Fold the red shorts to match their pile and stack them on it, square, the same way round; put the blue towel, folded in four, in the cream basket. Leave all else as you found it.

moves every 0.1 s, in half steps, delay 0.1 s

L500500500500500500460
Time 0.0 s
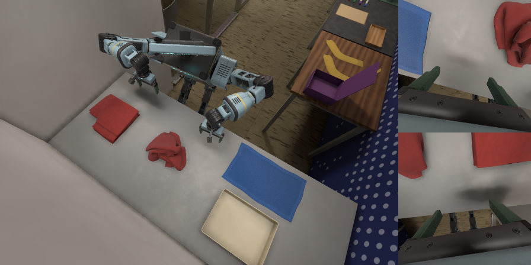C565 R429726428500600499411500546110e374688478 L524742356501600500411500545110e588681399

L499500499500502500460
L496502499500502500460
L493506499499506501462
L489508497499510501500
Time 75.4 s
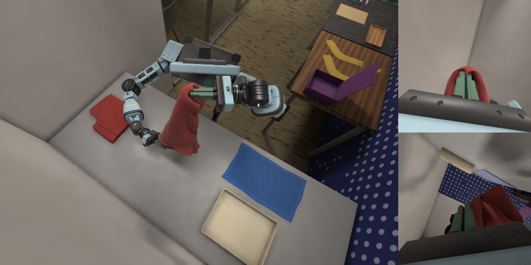C565 R460744339583501444542565564003e395746444 L494620339400500498498500600003e595677364

hold
R496494501 L504500499
R492484503499502499500 L508502497
R485470507499504499500 L515504493500498500500
R476456510496506499500 L521506487
R469442512494508497500 L528508483500496497500
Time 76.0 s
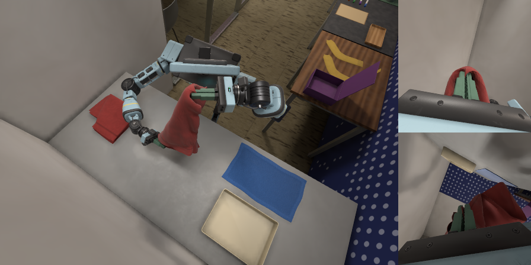C565 R458741340582501443543565563003e394745445 L496621338400500497497500600003e597678364

R463434515494510497500 L535512478500496497500
R462428516494512497500e476464530 L538512478500496497500
R462428516494510497500 L537512480500496497500
R461430515494510497500 L535510478501496496500
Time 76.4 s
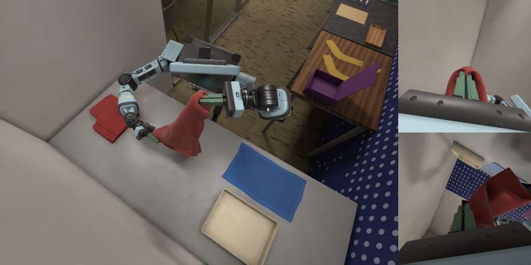C565 R450727343578497437549566557003e390739451 L503623334400503495495500600003e601680364

R461428515493510496500 L535510478501496496500
R462428516493510496500 L536512477500496497500
R462428516494510497500 L538512478500496497500
R461428515494512497500 L536512477500496497500
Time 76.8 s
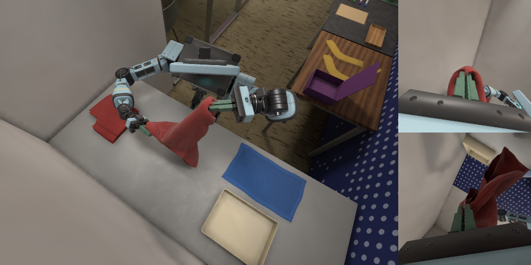C565 R442712346573492432554568550003e386733457 L511625330401505491491500600003e605682365

R461430515493512499500e490464521 L535510478500496497500
R466438515494510497500 L532510481500496497500
R472448512496508499500 L527508484
R482466507496504499500 L518506490
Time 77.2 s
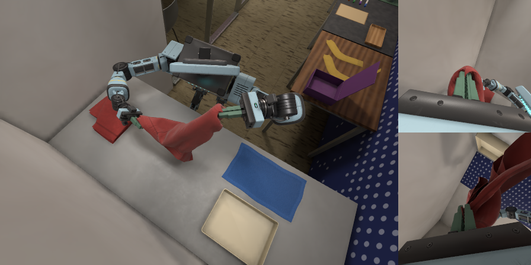C565 R434698349567488427559569543003e384726462 L518628325401508488488500599003e608683365

R487480504 L508504494501498499500
R493490502499502499500 L503500497
L503498500500500500500
hold
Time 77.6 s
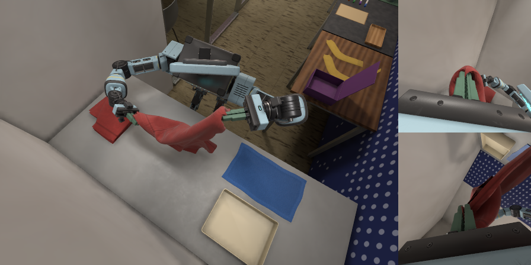C565 R431692350565486426560569540003e384724463 L521629323401509487487500599003e609684366

hold
hold
hold
hold
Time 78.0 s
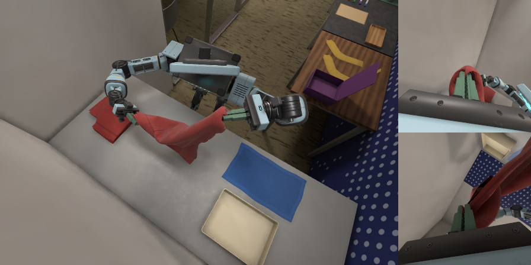C565 R431692350565486425560569540003e384724463 L521629323401509488488500599003e609684365

hold
hold
hold
hold
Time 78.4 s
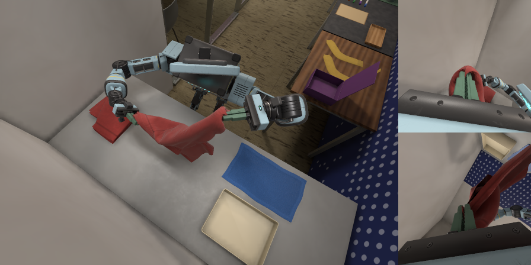C565 R431692350565486425560569540003e384724463 L521629323401509488488500599003e609684365

hold
hold
hold
hold
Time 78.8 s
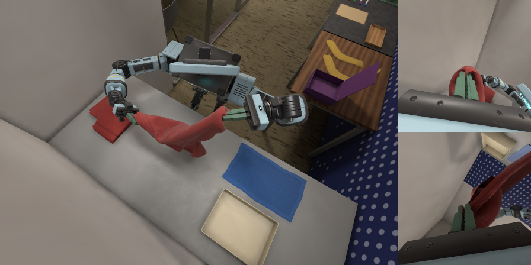C565 R431692350565486425560569540003e384724463 L521629323401509488488500599003e609684365

hold
hold
R500498500500502500500 L500500500
R499496501500502503500 L500502500
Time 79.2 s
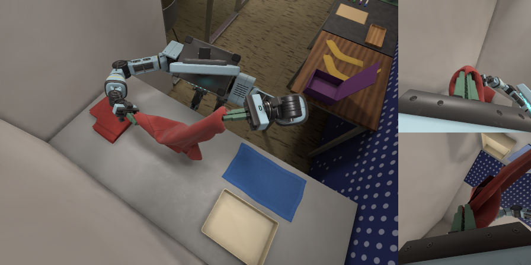C565 R431692350565486425560569540003e384724463 L521629323401509488488500599003e609684365

R496494501500504503500 L501504499
R494494500500506503500 L504504499500498500500
R496492501500508506500 L504504499
R496490501499508507500 L504506499
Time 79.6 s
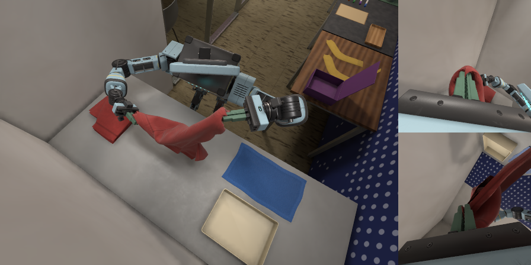C565 R431691350563487424560570538003e384722464 L521630323401509487487500599003e610685365

R494488500499510507500 L504510499
R492486500500512508500 L504512499501498499500
R492482503499514510500 L504512499
R492480503499516513500 L506514500499498499500
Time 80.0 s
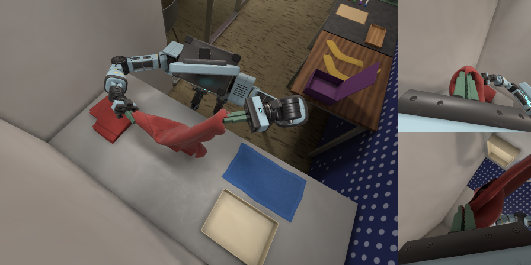C565 R429689350558490419559574533003e383717467 L522632322401510486486500599003e612686366

R492478500500518514500 L506518497499498499500
R490476499500520514500 L507520496501498499500
R490474502499520516500 L507524496501498499500
R490472502499522516500 L507524496500496497500
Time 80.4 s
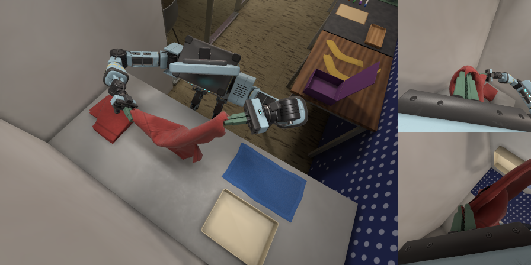C565 R428684350548495412555579526003e384706471 L523636322402511485485500599003e614688366

R492476500500518511500 L503520497
R494484500500512508500 L503512500
R494490500499508507500 L501510499
R494490500499508507500e511472508 L501510499
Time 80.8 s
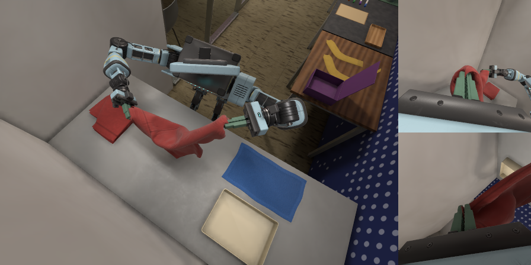C565 R426679351537498407551584519003e388692475 L524640322402512483483500599003e617690366

R496488501500508506500e510476507 L501510499500498500500
R501488501500508506500e507484504 L503508500
R501488501500508506500e503494500 L503510500501498499500
R497486500499510507500e501496499 L501512499
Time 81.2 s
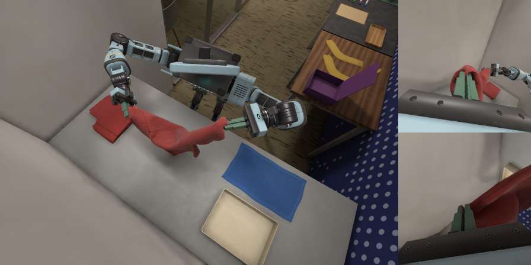C565 R425677351532499405548586516003e390688477 L524642321402512483482500598003e618691366

R494486500499510507500e501496499 L501510499
R496486499499510507500 L501510499
R496482499499512510500 L501516499500498500500
R493474499499518513500 L503524497500496497500
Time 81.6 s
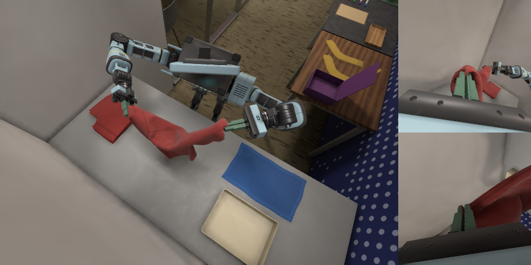C565 R425674351525500403544589512003e390687476 L525644321402513482482500598003e619692367

R492466500499522516500e501504487 L504528499
R492464500497522517500e503502483 L504530499500498497500
R492466500497522517500e503502480 L503532497
R494464500497522517500e505498477 L501530499501496499500
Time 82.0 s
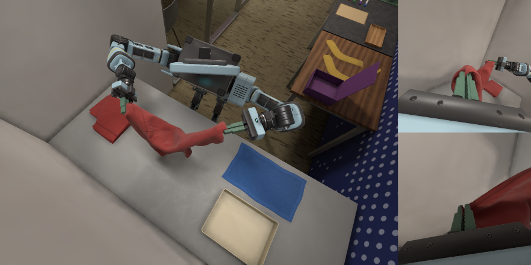C565 R423668351510502401536593505003e390688474 L525650321403515480480500598003e622695367

R494466500499524516500e507496476 L501532499
R493464502499524516500e510492476 L501532499500496497500
R494464500500522517500e511490474 L500534497
R496464499503520520500e514488474 L500534497501496496500
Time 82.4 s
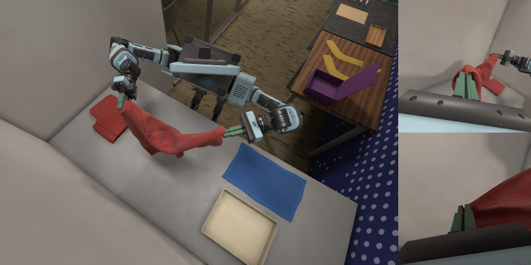C565 R422661351493501400525597499003e392687469 L525657320404516478478500597003e625698368

R499464499505518521500e517484472 L500536497501494496500
R501466499507516521500e519482471 L500536500501494496500
R503464497507516521500e522482469 L500538500501496496500
R506464494507516521500e524484464 L499538499503496494500
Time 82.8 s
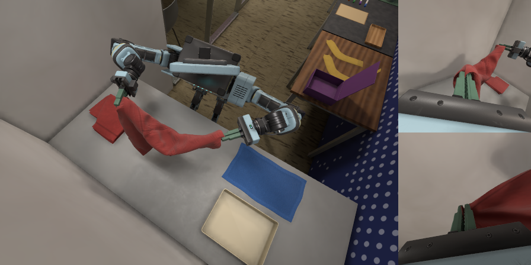C565 R421653351480503402510599501003e395684463 L525665320405519475474500597003e628701369

R507462493507516521500e526482464 L497540497503494494500
R508464491507518521500e532480461 L496542499501494496500
R510462493507518521500e533482460 L496542499501494496500
R513462490507516521500e536480460 L496542499503494494500
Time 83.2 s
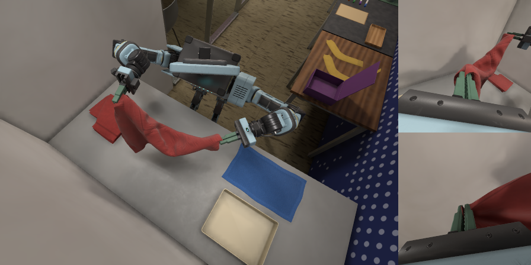C565 R422646349467505406496600507003e401680455 L525674320407523472471500596003e630704370

R513460490507516521500e539482460 L496544499503494494500
R514462489507516521500e543482458 L493546499501494496500
R517462488507516521500e545484457 L493546499501494496500
R517462488507516521500e545486460 L494542497501494496500
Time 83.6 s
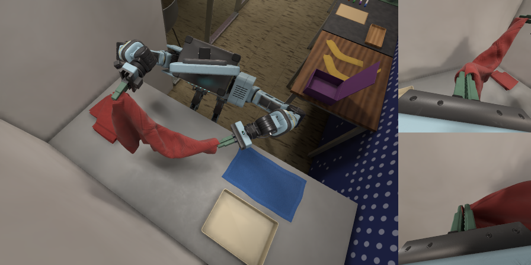C565 R425638347455505411482597515003e409676447 L523683319409527468467499594003e632706371

R514466489507514518500e545488463 L496540499501496496500
R513468490506512517500e542486471 L494538500501496496500
R514472491504512516500 L494532500501496496500
R513472493504510513500 L494528500501496496500
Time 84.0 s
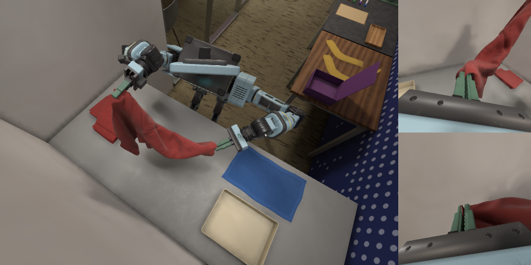C565 R428631344446504416471593523003e419673439 L522692319411530466464499593003e633708372

R510478493504508510500 L494526500
R508482494503508508500 L496524501500498497500
R507484496502506510500 L497518500500498497500
R507486496502504507500 L499512499
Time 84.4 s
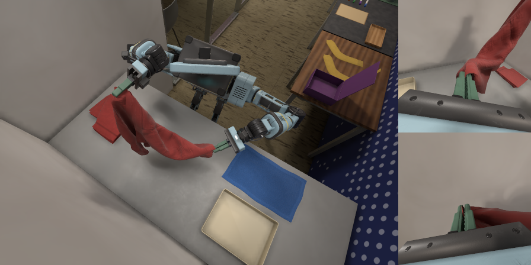C565 R431626343440502420465590528003e426670437 L521698319413533464462500593003e634708372

R506490497501504504500 L499510499501498499500
R504492499501504504500 L499510501
R503494500 L499506501500498500500
R500496500
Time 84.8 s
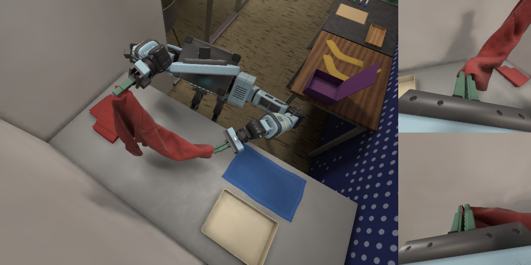C565 R432624342437500422463588531003e430668436 L521701319413534464461500592003e634708372

hold
hold
hold
hold
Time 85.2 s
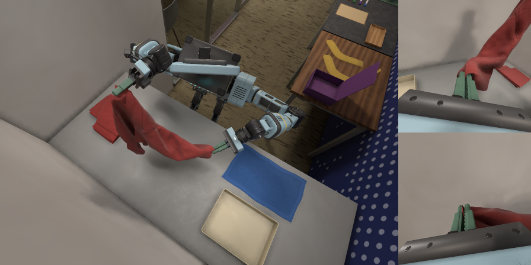C565 R432624342437500422462587531003e430668436 L520701319413534463461500592003e634708372

hold
hold
hold
hold
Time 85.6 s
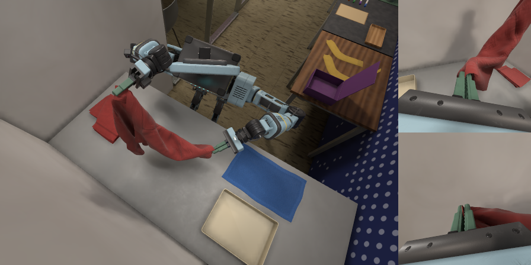C565 R432624342437500422462587531003e430668436 L520701319413534463461500592003e634708372

hold
hold
hold
hold
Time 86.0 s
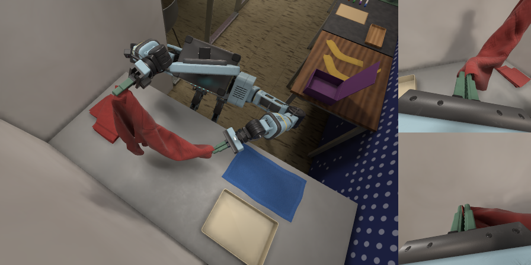C565 R432624342437500422462587531003e430668436 L520701319413534463461500592003e634708372

hold
hold
hold
hold
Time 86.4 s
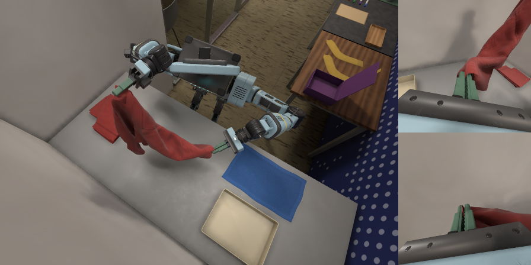C565 R432624342437500422462587531003e430668436 L520701319413534463461500592003e634708372

hold
hold
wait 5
L494508503501500499500
L484516504501502496500
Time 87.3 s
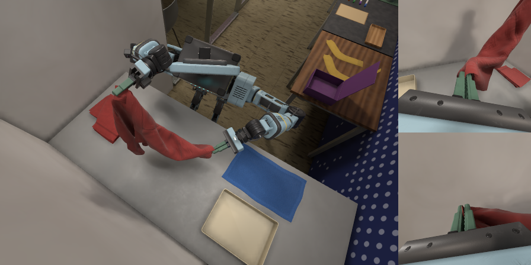C565 R432624342437500422462587531003e430668436 L520701319413534463461500592003e634708372

L470530507501502493500
L459540513503502491500e476498479
L451550516506504489500e469494475
L446554518504504487500e466488475
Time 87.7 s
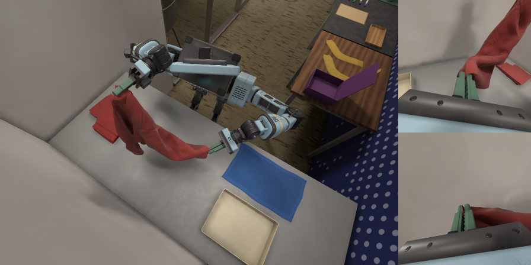C565 R432624342437500422462587531003e430668436 L515707321415538465462500593003e630708369

L445554516504504487500
L445556519504504487500
L446556518504504487500
L446556518504504487500
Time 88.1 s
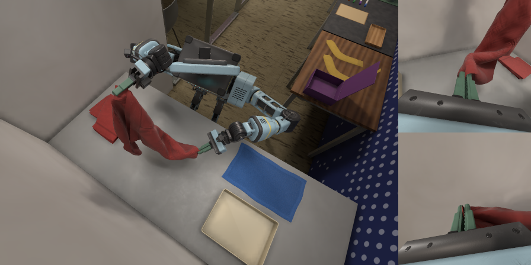C565 R432624342437500422462587531003e430668436 L503718325417547469465500594003e622705363

L448552516506504489500
L455546515504502490500
L468534510503502491500e462500482
L479520507503502494540
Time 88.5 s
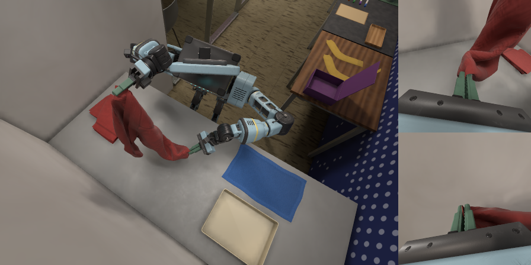C565 R432624342437500422462587531004e430668436 L492730328421555473468500595003e612702358

L490510504501500499540
L499502501500500500540
L501500501500500500533
hold
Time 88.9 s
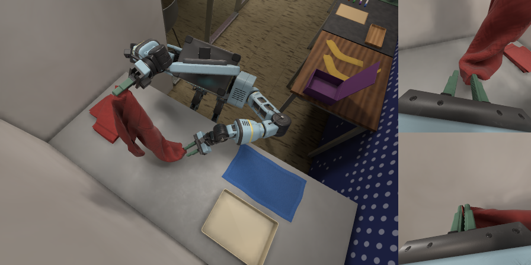C565 R432624342437500422462587531004e430668436 L489733329422557475469500595036e609702357

hold
L501498499
L507494501
L518490501
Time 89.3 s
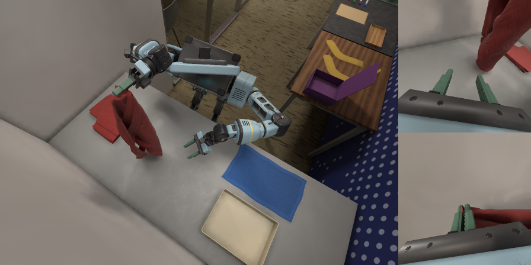C565 R432624342437500422462587531004e430668436 L490733329422557475469500595055e609702357

L538484501
L557476499
L566472498
L568472499
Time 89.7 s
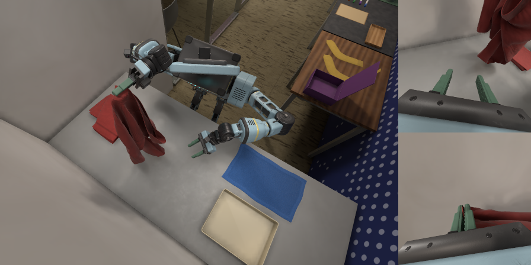C565 R432624342437500422462587531004e430668436 L497729329422557474469500595055e616703360

L566474498
L566472498
L566472498
L566472498
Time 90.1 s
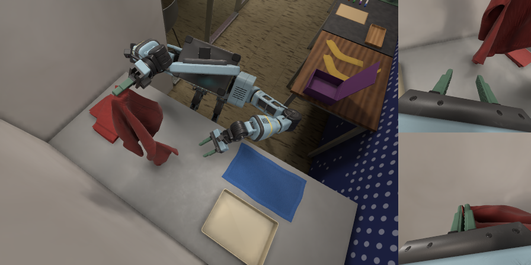C565 R432624342437500422462587531003e430668436 L511723329422557474469500595055e627706367

L566474498
L564474498
L549480498
L533488498
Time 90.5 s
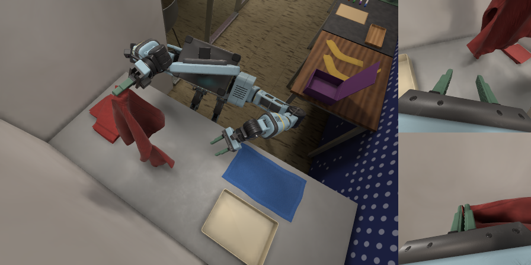C565 R432624342437500422462587531003e430668436 L526717328422557474468500595055e636710373

hold
L504498499
hold
hold
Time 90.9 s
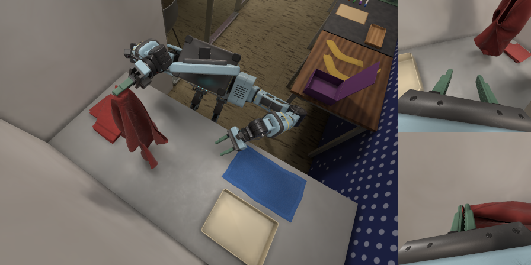C565 R432624342437500422462587531004e430668436 L530716328422557474469500595055e638711375

hold
hold
hold
hold
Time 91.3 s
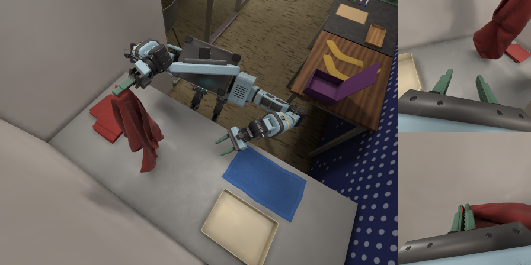C565 R432624342437500422462587531004e430668436 L530716328422557474468500595055e638711375

hold
hold
hold
hold
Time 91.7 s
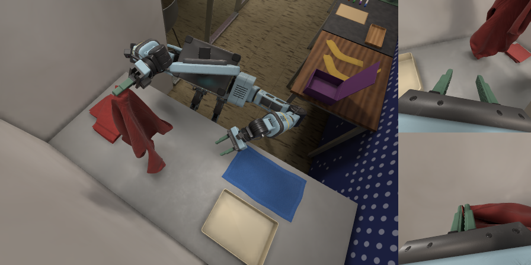C565 R432624342437500422462587531003e430668436 L530716328422557474468500595055e638711375

hold
hold
hold
hold
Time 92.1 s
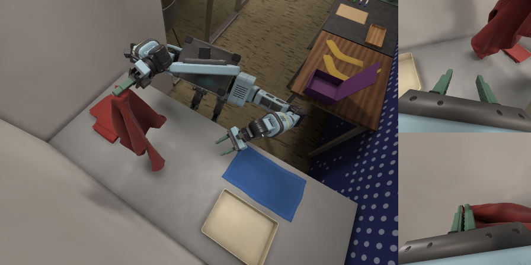C565 R432624342437500422462587531004e430668436 L530716328422557474468500595055e638711375

hold
hold
hold
hold
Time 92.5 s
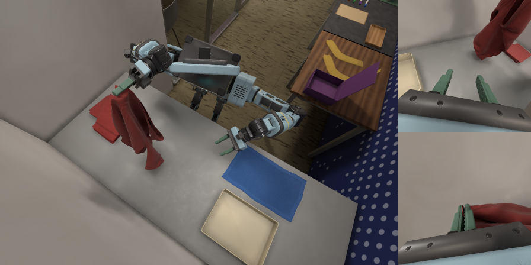C565 R432624342437500422462587531004e430668436 L530716328422557474468500595055e638711375

hold
hold
hold
hold
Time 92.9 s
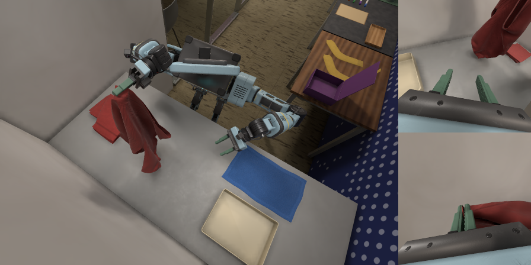C565 R432624342437500422462587531004e430668436 L530716328422557474468500595055e638711375

hold
hold
hold
hold
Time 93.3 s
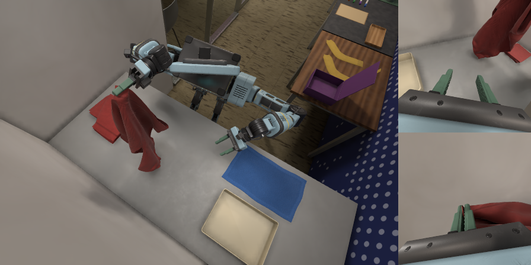C565 R432624342437500422462587531004e430668436 L530716328422557474468500595055e638711375

hold
hold
hold
hold
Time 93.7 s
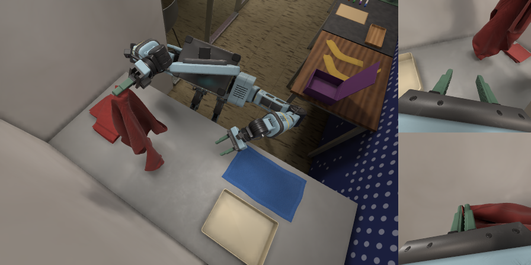C565 R432624342437500422462587531004e430668436 L530716328422557474468500595055e638711375

hold
hold
hold
hold
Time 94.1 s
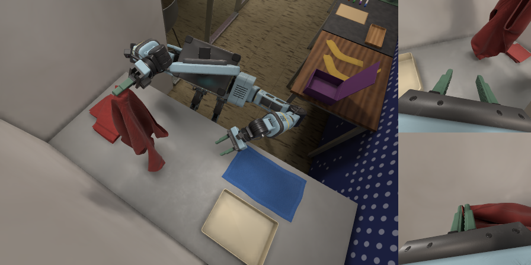C565 R432624342437500422462587531004e430668436 L530716328422557474468500595055e638711375

hold
hold
hold
hold
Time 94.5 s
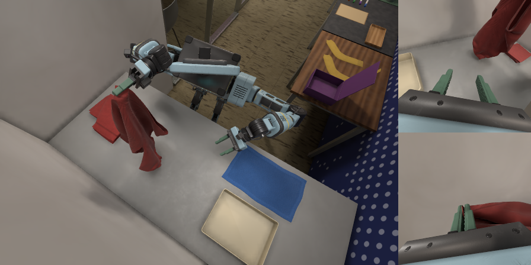C565 R432624342437500422462587531004e430668436 L530716328422557474468500595055e638711375

hold
hold
hold
hold
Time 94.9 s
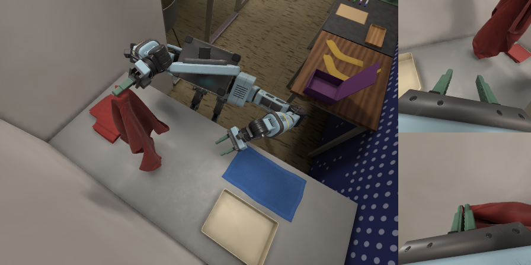C565 R432624342437500422462587531004e430668436 L530716328422557474468500595055e638711375

hold
hold
hold
hold
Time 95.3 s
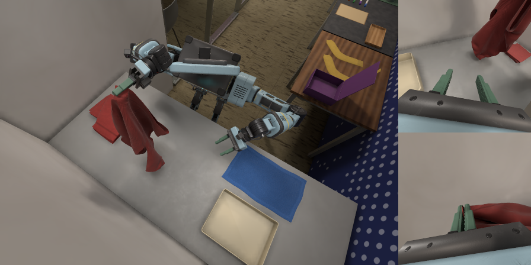C565 R432624342437500422462587531003e430668436 L530716328422557474468500595055e638711375

hold
hold
hold
hold
